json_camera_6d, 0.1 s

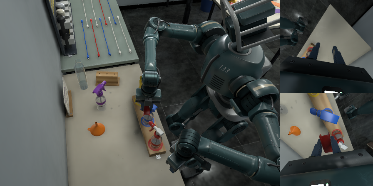R 32 73 1017, -5 63 78, 100 5 2, 28. L 146 284 828, -4 64 77, -76 48 -44, 42. Base. Camera 1087, 4 -63 -78
{"right": {"position": [0.032, 0.073, 1.017], "rotation": [0.027, -0.778, 0.628, 0.998, 0.051, 0.021], "gripper": 0.028}, "left": {"position": [0.146, 0.284, 0.828], "rotation": [0.646, 0.604, -0.466, -0.762, 0.477, -0.438], "gripper": 0.042}, "base": [0.000, 0.000, 0.000]}

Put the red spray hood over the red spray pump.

{"right": {"position": [0.066, 0.120, 1.000], "rotation": [-0.382, -0.730, 0.566, 0.923, -0.269, 0.276], "gripper": 0.000}, "left": {"position": [0.145, 0.284, 0.829], "rotation": [0.646, 0.604, -0.466, -0.762, 0.477, -0.438], "gripper": 0.042}, "base": [0.000, 0.000, 0.000]}
